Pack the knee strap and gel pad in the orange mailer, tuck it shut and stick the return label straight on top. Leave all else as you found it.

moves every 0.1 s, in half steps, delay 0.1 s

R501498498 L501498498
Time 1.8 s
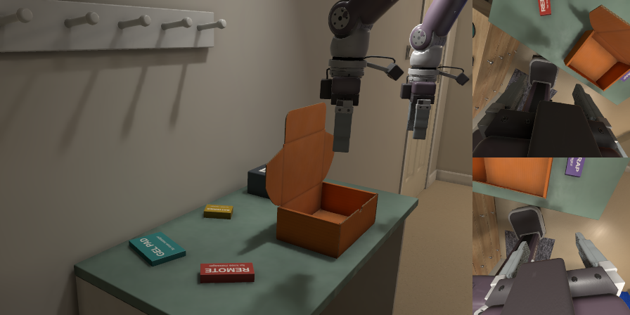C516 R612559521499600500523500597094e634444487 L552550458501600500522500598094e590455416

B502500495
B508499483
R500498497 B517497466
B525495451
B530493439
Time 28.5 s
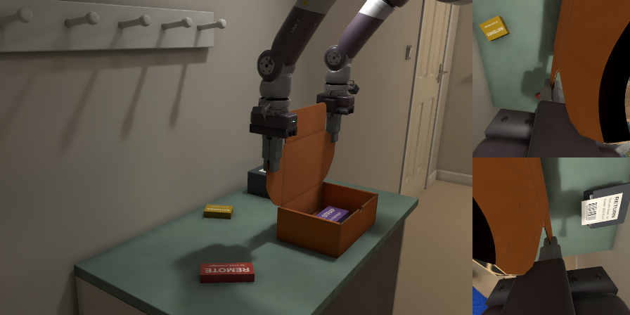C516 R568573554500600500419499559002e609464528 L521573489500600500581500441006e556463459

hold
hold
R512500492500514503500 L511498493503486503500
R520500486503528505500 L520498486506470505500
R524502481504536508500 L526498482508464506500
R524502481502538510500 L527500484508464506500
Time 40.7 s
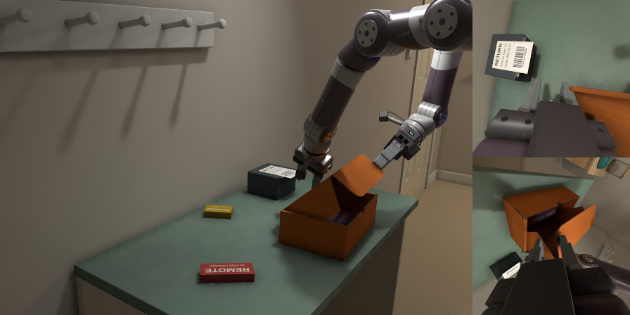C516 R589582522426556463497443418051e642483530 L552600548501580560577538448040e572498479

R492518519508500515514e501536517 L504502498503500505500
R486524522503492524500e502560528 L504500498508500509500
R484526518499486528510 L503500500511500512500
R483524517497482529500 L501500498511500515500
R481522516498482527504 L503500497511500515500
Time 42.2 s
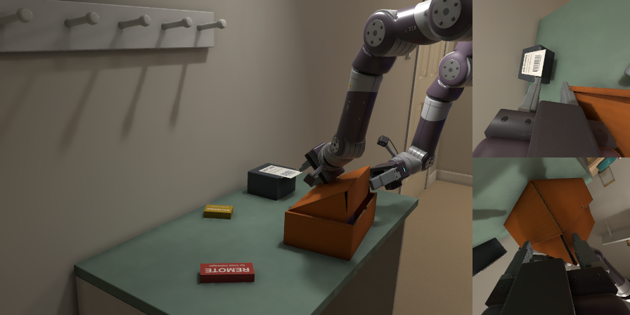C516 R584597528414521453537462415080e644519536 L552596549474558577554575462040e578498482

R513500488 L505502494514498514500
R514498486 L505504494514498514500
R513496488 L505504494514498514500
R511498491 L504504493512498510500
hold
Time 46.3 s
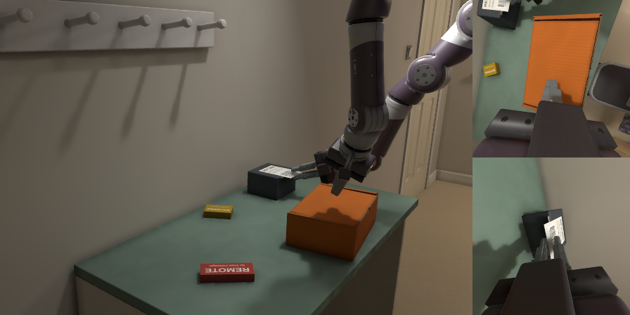C516 R543602570414534539472406520014e620522528 L554589496490587548583534455000e560470464

L435494481499498502500
L477496491
hold
R503498500500500500486
hold
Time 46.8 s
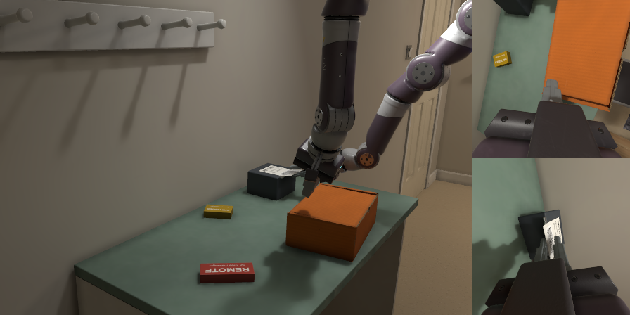C516 R543601571414534539472406520014e620520528 L542589493490587548583534456000e555469459

hold
hold
hold
hold
R509482492
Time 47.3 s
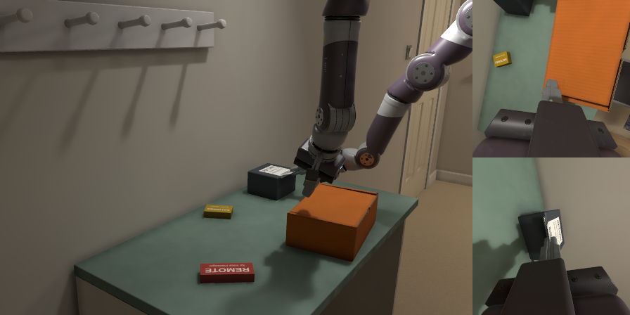C516 R543601571414534539472406520000e620520528 L542589493489587548583534456000e555470459

R517466486
R527456471
R525446464
R527442444502496501500
R529442425
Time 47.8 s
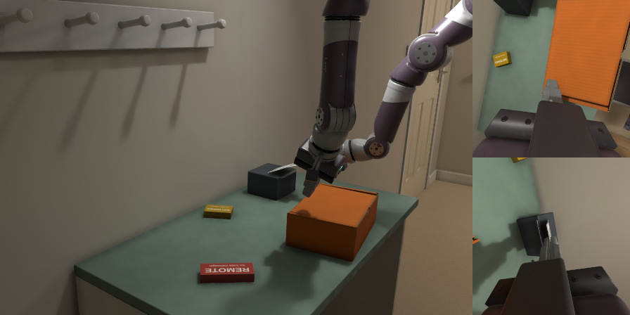C516 R549589563414534539472406519000e619505526 L543589493490587548583534456000e555470459

R531454408499494502500
R533470399499494502500
R535488394500494500500
R537498392502494501500
R538504393500494503500
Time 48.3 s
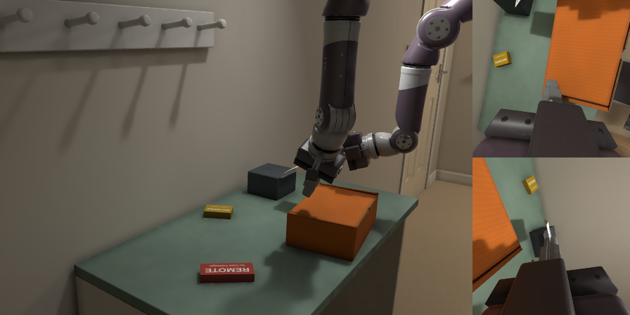C516 R558583537413534535470406518000e617494513 L542589493490587548583534456000e555470459

R538506393500492503500
R537506392
R537506392500494500500
R538506391500494500500
R537504398499494502500
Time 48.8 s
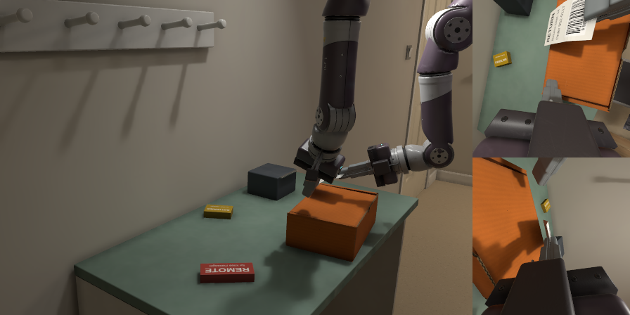C516 R568585510411534530470406517000e616496492 L542589493490587548583534456000e555470459

R526502435
hold
R503500500500498500500
hold
hold
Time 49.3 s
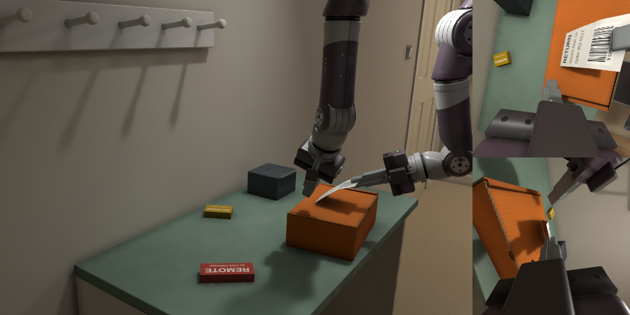C516 R571585502410534529469406516000e616497485 L542589493490587548583534456000e555470459

hold
hold
L503498500
hold
L504498501
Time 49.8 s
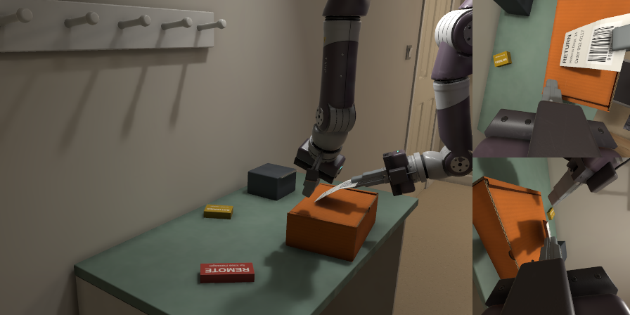C516 R571585502410534528469406516000e616497485 L542589493489587548583534456000e555470459

hold
L503498500
hold
R501508498 L508500515
R501524498 L521506544
R503532500 L530508567
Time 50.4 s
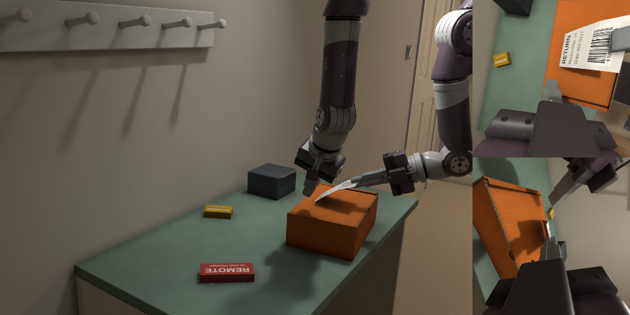C516 R571586502410534528470406516000e616499485 L543589495490587548583534456000e558470462

R502532501 L533508575
R503530500 L533508575
R503530500 L533510573
R501522498 L526516556502502501500
L514528527
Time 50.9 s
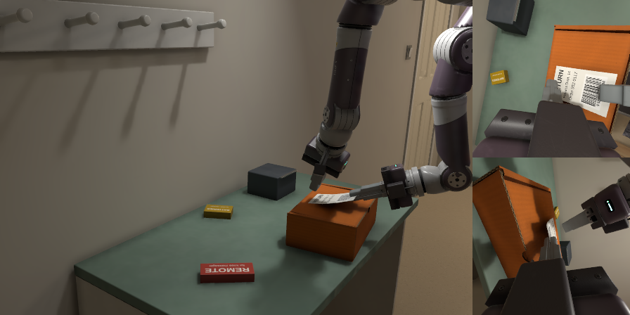C516 R571595502410534528470406516000e617507485 L552592515489587548583534456000e568475474

R503502497 L505530504
L501522496
R501496498500500500510 L500512497
R501492498502500501507 L501504498
R503494500500500500506
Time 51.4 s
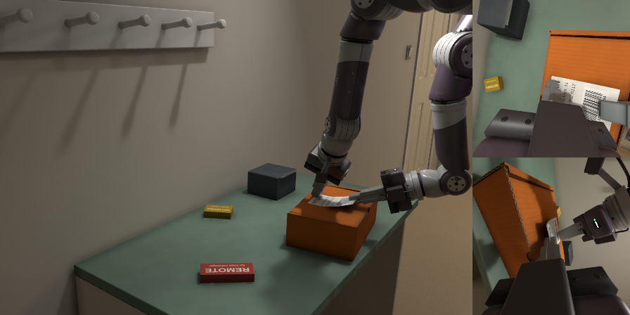C516 R570595502410534529470406516010e617507485 L552598516490587548582535455000e568480475

hold
R503498500500500500500
hold
R511498493
R529496485
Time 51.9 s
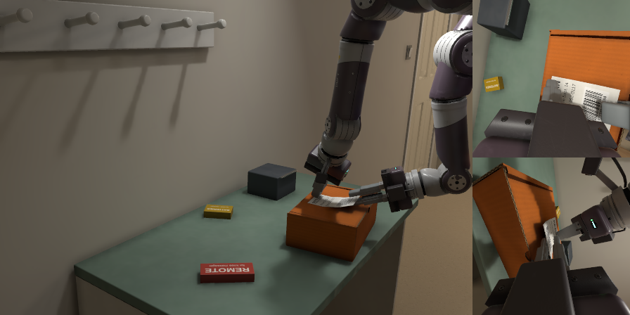C516 R571595502410534529470406516011e617507484 L552598516489587548582535455000e568480475

R547496482501494498500
R556498487503482497500e503502521
R555502494502474494500
R548508499504468493500
R537520497504466493497
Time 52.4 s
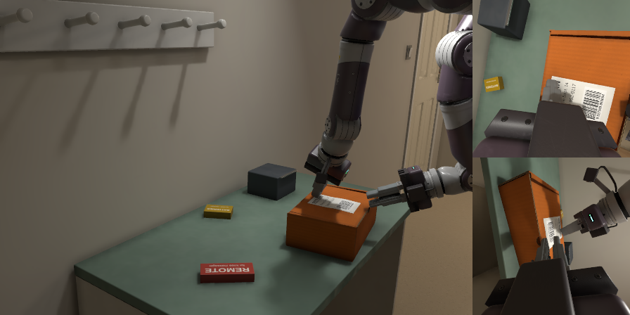C516 R583595499409537517464407510011e619507492 L552598516489587548582535455000e568480475

R518538491502466494500
R501546490502470494500
R491540495504476495500
R490524499503484497500 L511502493
R494510500 L527502484
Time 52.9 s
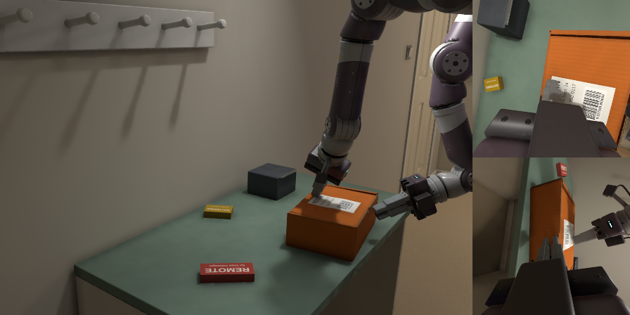C516 R585605498409541496459409498007e623514506 L552598516489587548583535455000e568480475

R497502500500498497503 L545504475
R497500500501498498503 L550504472
L552504470
R497496500500500500497 L552504470
L550504472
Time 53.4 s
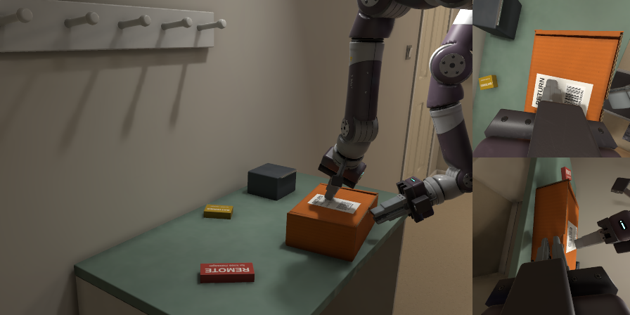C516 R584606498410542494458409497003e623514507 L563598511489587548582535455000e573479477

L550504472
L550504472
L550504472
L541502477
L523502485
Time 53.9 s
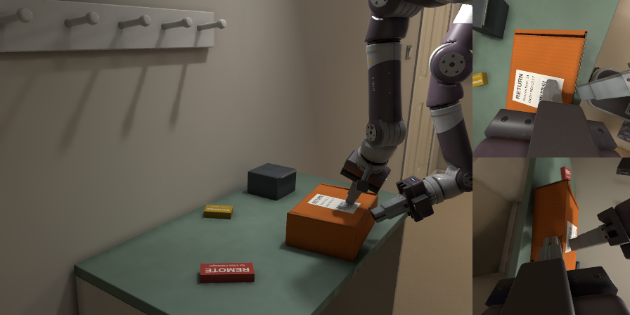C516 R584605498410543494458410497004e622513507 L574599505489587548582535456000e579479479

hold
hold
R522482514500500500511 L498458487500500497510
R545466533500500500538 L491420474500500500537
R558452555 L479418448500500500500
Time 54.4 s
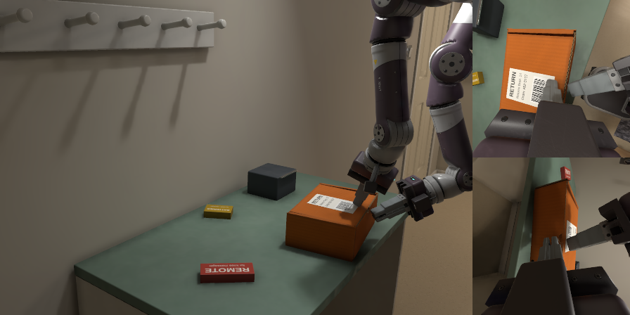C516 R587603500410543494457410497022e626511513 L575593502490587548583534455024e578472477

R560444572500500503531 L468438423500500500528
R558440580 L461450409
R556440582500500500526 L457454406500500500529
R558440580 L457456403
R554444575500498500500 L461458409
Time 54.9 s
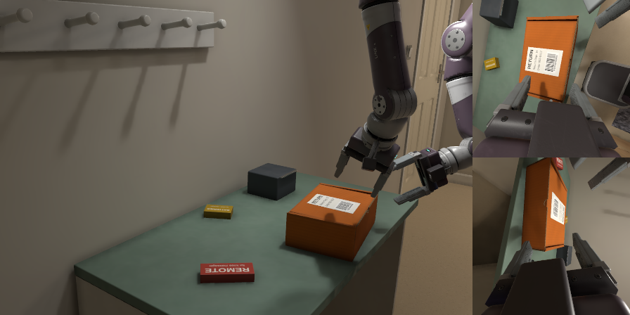C516 R602589519410543495457410497094e650495539 L566578482490587548582534455094e562459458

R536464547 L477472441
R514486517 L491488477
hold
hold
hold
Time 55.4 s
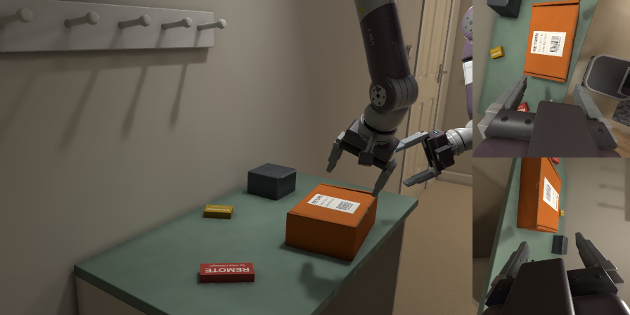C516 R607583528410542494458409497094e658490543 L562574472490587548582534455094e558455449

hold
R504498495 L501500496
L500500494
hold
hold
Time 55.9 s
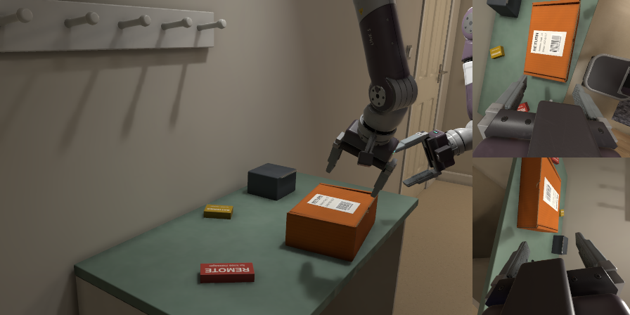C516 R608583528410542494458409497094e658490543 L562574472490587548583534455094e558455449

hold
R484516473500500500460 L492514540500500500460
R467532446500500500460 L483532582500500500460
R459542434500500500460 L478540602500500500460
R459544434500500500460 L477538601500500500460
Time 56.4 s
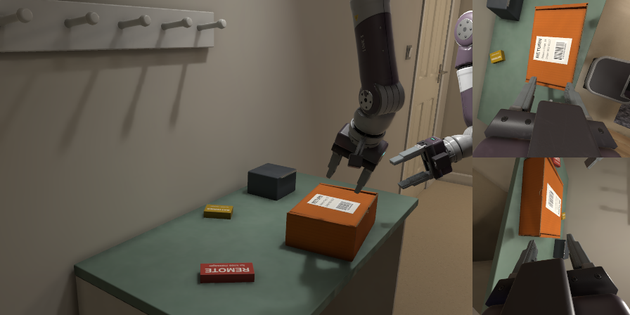C516 R602589519410542494458409497052e648497538 L559580485490587548583534455054e562460459

R460542432500502500460 L477536601502500501460
R462542431500502500485 L478536600502500501476
R462542431 L480538598
R462542434 L480540591
R462536446 L487546562
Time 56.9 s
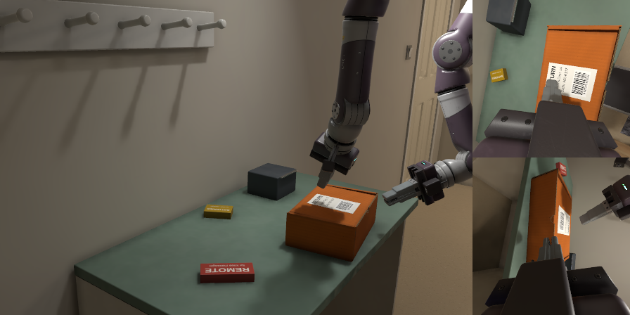C516 R591600503410542494458409498004e629509518 L553590512490587548583534455000e567472472

R464530462 L494548532
R468520478 L499538510
R476512488 L504524501
R485504495 L519512490
L538510480
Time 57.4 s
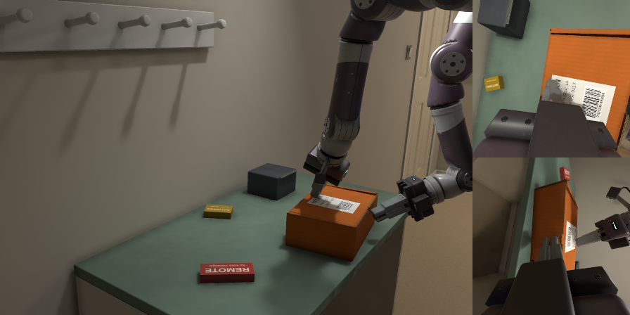C516 R584605497410542494458409497004e623513506 L552598516489586549582536456000e568480474

L552512470
L557512467
L558512466
L558512466
L558512466
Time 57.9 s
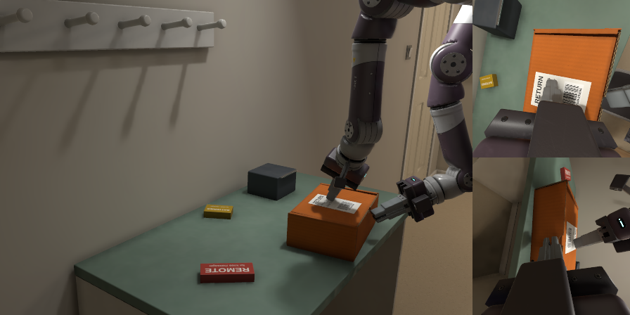C516 R584605497410542494458409497004e623513506 L563598510487586550582537456000e573479476

L557512467
L557510467
L556510469
L538510477
hold
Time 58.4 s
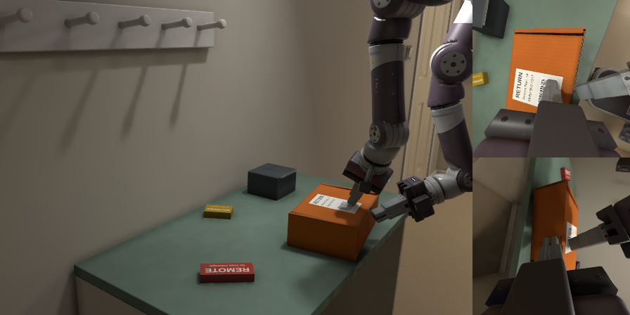C516 R585605497410543494457410498004e623513506 L574599504488586549582537456000e579480478

L511508491
hold
hold
R518482516502500501511 L506466481498500496510
R541466535502500501538 L497428466498500496537
R557450556 L480418446
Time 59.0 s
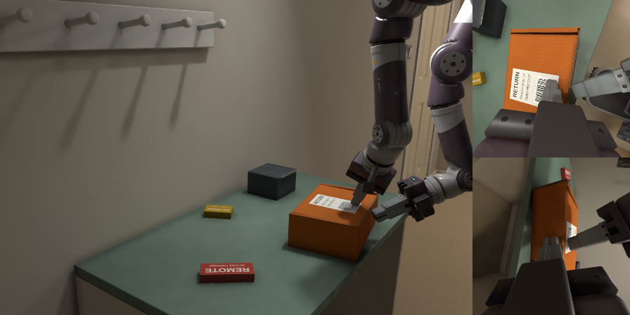C516 R587603499410543494457410497028e626511513 L575594502489587549582535456019e578473476

R558444573499500502526 L470438422498500499531
R559440582 L461450407
R559440582502500501526 L458454404500500500529
R558438580 L460456403
R554442575500498500500 L463458408
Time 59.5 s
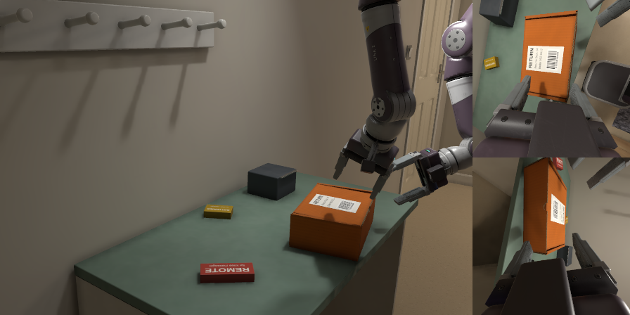C516 R601589519410542495458409497094e650495539 L565579481490587548582535455094e562460456

R536464547 L477474441
R516486519 L491490477
hold
hold
hold
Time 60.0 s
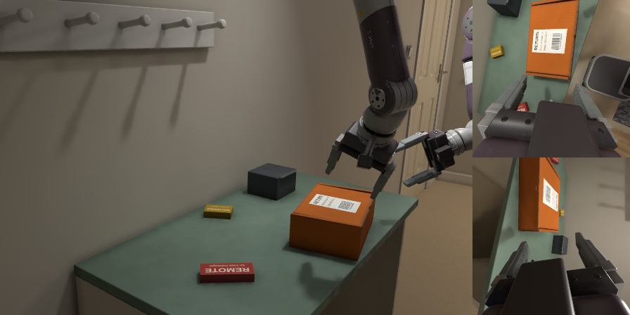C516 R607583528410542494458409497094e658490543 L561575472490587548583535455094e558456448

L501498496
hold
hold
Le494500508
hold
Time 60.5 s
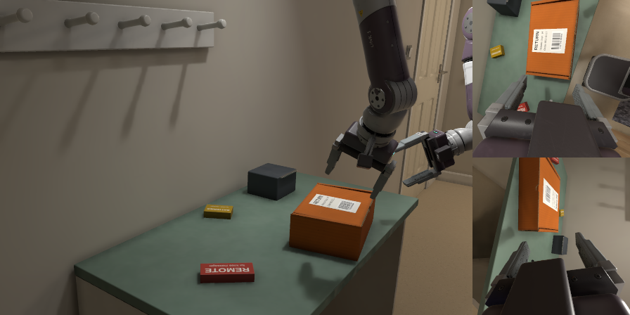C516 R607583528410542494458409497094e658490543 L561575471490587548583535455094e558456448

hold
Le495500506
hold
hold
hold
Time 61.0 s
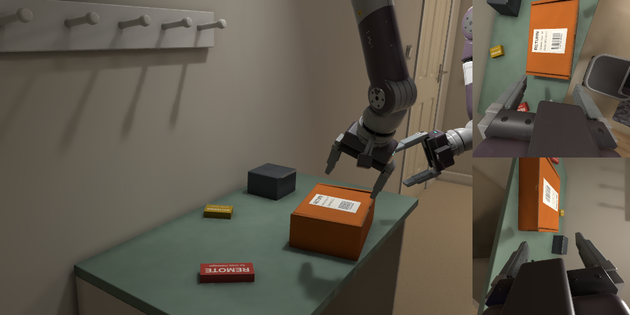C516 R607583528410542494458409497094e658490543 L561575471490587548583535455094e557456449

hold
hold
hold
hold
hold
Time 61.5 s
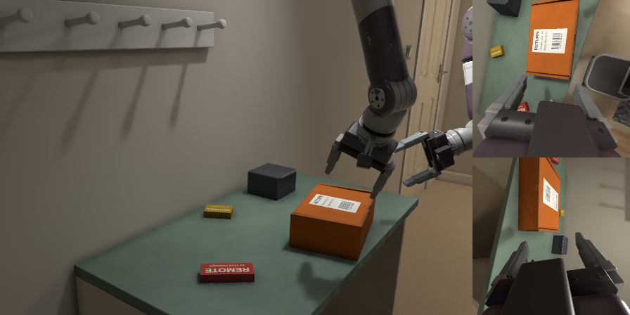C516 R607583528410542494458409497094e658490543 L561575471490587548583535455094e557456449

done
